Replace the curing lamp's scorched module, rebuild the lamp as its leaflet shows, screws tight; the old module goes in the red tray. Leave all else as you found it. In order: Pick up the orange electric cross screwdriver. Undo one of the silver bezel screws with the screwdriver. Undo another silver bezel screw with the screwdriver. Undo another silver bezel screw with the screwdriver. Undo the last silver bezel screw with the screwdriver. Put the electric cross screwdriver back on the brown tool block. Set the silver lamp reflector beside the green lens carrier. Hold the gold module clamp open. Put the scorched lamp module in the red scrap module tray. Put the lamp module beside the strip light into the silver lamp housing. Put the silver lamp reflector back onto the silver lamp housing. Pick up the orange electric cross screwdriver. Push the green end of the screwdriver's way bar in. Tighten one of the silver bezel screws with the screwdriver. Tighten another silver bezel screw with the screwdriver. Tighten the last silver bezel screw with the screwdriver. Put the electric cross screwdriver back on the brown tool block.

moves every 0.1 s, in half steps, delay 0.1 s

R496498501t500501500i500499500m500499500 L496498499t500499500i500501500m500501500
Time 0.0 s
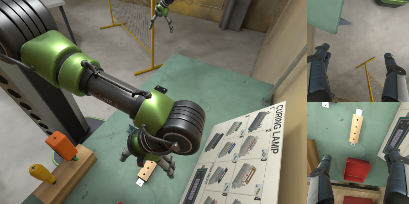C547 R498617297500600500597500475126t500425646i512574647m488574647e440531326 L517617527500600500403500525126t500575645i512426647m488426647e458540486

R489508496499490497500t500509500i500491500m500491500 L500496483501508496500t500491500i500509500m500509500
R476522490496476492500t500512500i500488500m500488500 L503494461505522493500t500488500i500512500m500512500
R465532486495464490500t500511500i500489500m500489500 L508492429509544486500t500489500i500511500m500511500
R455534482494460492500t500510499i500490499m500490499 L509490401516568478500t500489500i500511500m500511500
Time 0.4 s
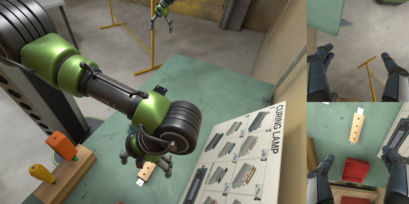C547 R496619296503600499599497484109t500436646i512562647m488562647e436535327 L518616523503600502406502534109t500564646i512437647m488437647e454544482

R451530483494460494500t500511500i500489500m500489500 L507488388519584475500t500489500i500511500m500511500
R450526487495462496500t500511500i500489500m500489500 L504488385522594474500t500489500i500511500m500511500
R448520490494464498500t500512500i500488500m500488500 L502488391526598475500t500489500i500511500m500511500
R449514495494464500500t500511500i500489500m500489500 L502490397527602478500t500489500i500511500m500511500
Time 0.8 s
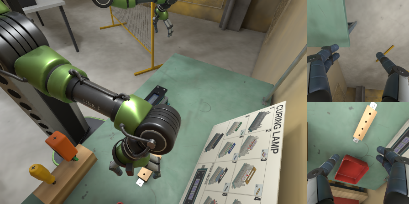C547 R489624294506600497600494505083t500449646i512549647m488549647e427543331 L520615506518598508433507573084t500551646i512450647m488450647e437555468

R446508498493462502500t500502500i500498500m500498500 L501490401527602482500t500499500i500500499m500500499
R441502499492460504500t500511499i500492499m500492499 L498490404527602488500t500493500i500505500m500505500
R436496501491456507500t500501500i500499500m500499500 L495490405528602493500t500497500i500504500m500504500
R431488503490454509500t500511499i500491500m500491500 L494490407526604498500
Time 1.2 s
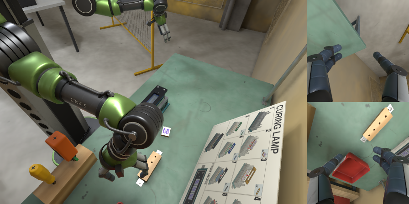C547 R480625293505600495596496526066t500459645i512542646m488542646e417550335 L520613491530595508481497598071t500544646i512456647m488456647e421559462

R420472510491448514500t500499500i500499500m500499500 L492490408527604503500t500498500i500502500m500502500
R407454518487440519500 L491490410525604509500t500488498i500509499m500509499
R397436528486436523500i500502500m500502500 L489492409523602514500t500498500i500502500m500502500
R390422536487434525500 L488490407519602519500t500492499i500507500m500507500
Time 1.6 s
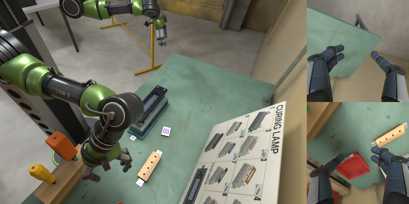C547 R467619295500599490584506554065t500458645i512540647m488540647e402557343 L519612476529596504537485592057t500537645i512462646m488462646e410560460

R394420542490440524500 L486490406517602525500t500504500i500498500m500498500
R403426542491450520500 L485490404514602528500i500498500m500498500
R419438537494462517500 L482488399512602532500
R434450532496472511500 L479488391510600533500
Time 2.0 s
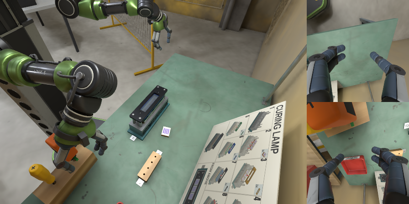C547 R452608301493598483564518575066t500458645i512541647m488541647e385560351 L517611461516599500581487558061t500540645i512461646m488461646e408560460

R443460529499478510500 L476488392507590530500
R446466528500480506500 L475490400503574527500
R444470527502482505500 L479492427502552520500
R443472529503484503500 L485494457
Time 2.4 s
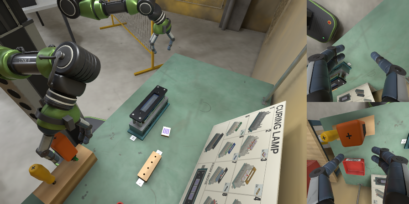C547 R443602305490598482554520582066t500458645i512541647m488541647e375560354 L514609445500600500598499518062t500540645i512461646m488461646e411560459

R439472530505486504500
R434474532506486502500
R419472539511488500500
R401472548514490496500 L498498499
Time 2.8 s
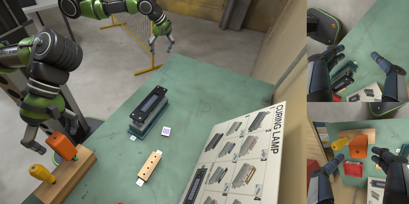C547 R433598310491598484547518586066t500458645i512541647m488541647e364559357 L513609443498600500599502513062t500540645i512461646m488461646e412560459

R385468555518496491500
R376468558521500488500
R384468555522506486500
R399470547519512488500
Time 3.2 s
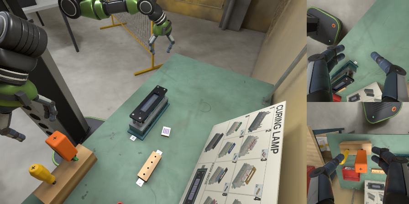C547 R415593318496600494547507588066t500458645i512541647m488541647e345554364 L513609443498600500599502513062t500540645i512461646m488461646e412560459

R429476534513512492500
hold
R482492509
R493498502
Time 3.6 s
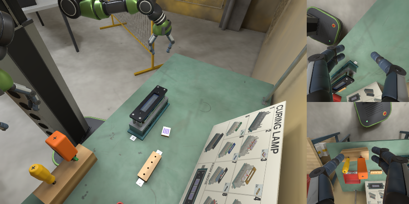C547 R407590323500600500551500586066t500458645i512541647m488541647e338550369 L513609443498600500599502513062t500540645i512461646m488461646e412560459

hold
hold
hold
hold
hold
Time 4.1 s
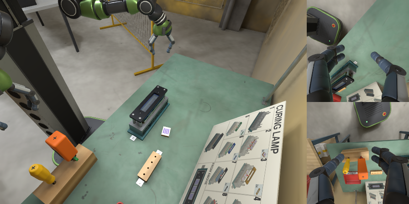C547 R407590323500600500551500586066t500458645i512541647m488541647e337550370 L513609443498600500599502513062t500540645i512461646m488461646e412560459

R496498501 L497498501
hold
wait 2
L497498501 B501499500
B509496503
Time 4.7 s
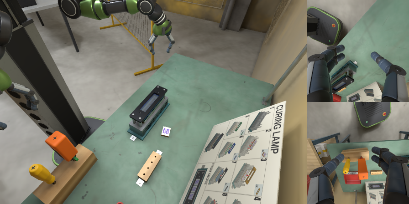C547 R406590323500600500551500586066t500458645i512541647m488541647e337550370 L513609443498600500599502513062t500540645i512461646m488461646e412560459

B523492506
B537487510
B544484512
B544483512
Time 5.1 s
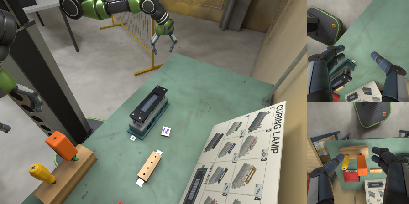C547 R416589318500600500549500587066t500458645i512541647m488541647e350550361 L520608440499600499599501515062t500540645i512461646m488461646e423560452

L504502495 B537486510
B524491506
B509496503
hold
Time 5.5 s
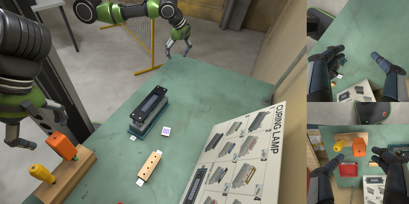C547 R434591308499600501547500588066t500458645i512541647m488541647e360549354 L534610433497600500598503517062t500541645i512461646m488461646e431560446

R485496512499500497500
hold
hold
hold
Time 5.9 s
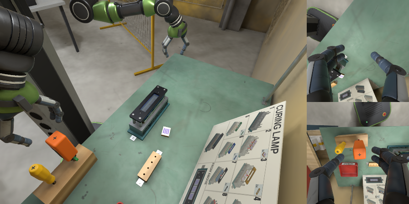C547 R429590311500600500547500588066t500458645i512541647m488541647e360550354 L530608436498600500598502517062t500540645i512461646m488461646e431560446

R508502494
hold
hold
hold
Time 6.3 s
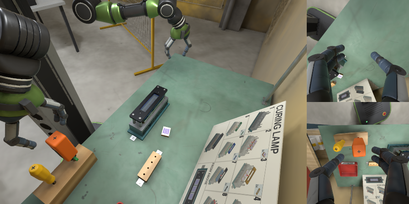C547 R432590309500600500547500588066t500458645i512541647m488541647e360549354 L533609434498600500598502517062t500541645i512461646m488461646e431560446

hold
hold
hold
hold
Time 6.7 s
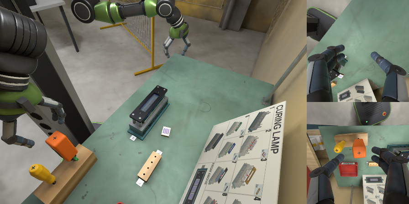C547 R431590310500600500547500588066t500458645i512541647m488541647e360550354 L532609435498600500598502517062t500541645i512461646m488461646e431560446

R506504500500502500500t500505500i500495500m500495500
R511506500
Rt500505500i500495500m500495500
R506504500500502500500t500504500
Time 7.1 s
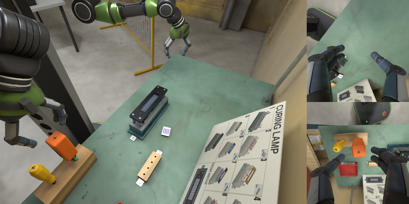C547 R432591310500600500548500588060t500461645i512538647m488538647e361550353 L532609435498600500598502517062t500541645i512461646m488461646e431560446

Rt500510499i500492499m500492499
R500500500t500503500i500497500m500497500
Rt500499500i500501500m500501500
hold
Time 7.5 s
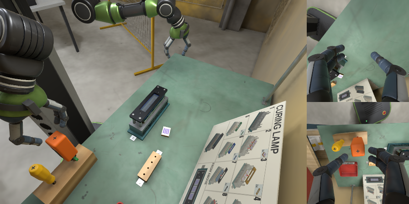C547 R433591310500600500548500587047t500468645i512532646m488532646e362551353 L532609435498600500598502517062t500540645i512461646m488461646e431560446

Rt500497500
Ri500501500m500501500
hold
hold
R503522499
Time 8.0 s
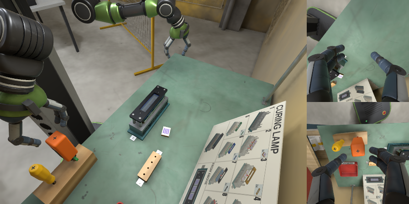C547 R433591310500600500549500587053t500464645i512535647m488535647e362551353 L532609435498600500598502517062t500540645i512461646m488461646e431560446

R505548498501500503500
R504582499
R500604500
R497616501
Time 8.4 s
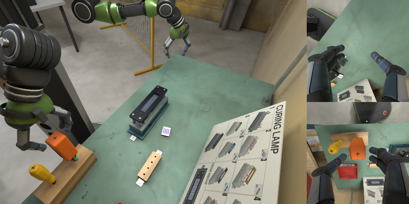C547 R434601309498600501549500587053t500464645i512535647m488535647e362551353 L532609435498600500598502517062t500541645i512461646m488461646e431560446

R496616501
R496598501
R496576501
R497548503
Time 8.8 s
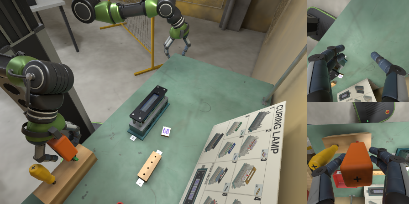C547 R434617309498600501549500587053t500464645i512535647m488535647e363551353 L532609435498600500598502517062t500540645i512461646m488461646e431560446

hold
hold
hold
hold
